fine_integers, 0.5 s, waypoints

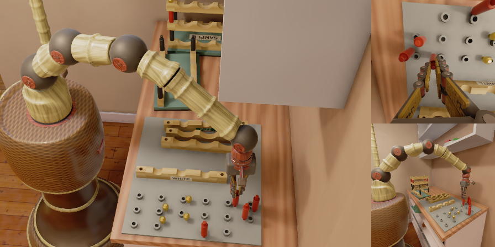R 760 -174 111, 0 0 -100, -98 -21 0, 10. Base. Camera 780 -1079 1484, -14 64 -76, 98 21 -1
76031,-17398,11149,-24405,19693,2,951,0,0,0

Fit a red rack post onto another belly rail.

75492,-17105,13891,-24404,19692,-3,0,5,0,0
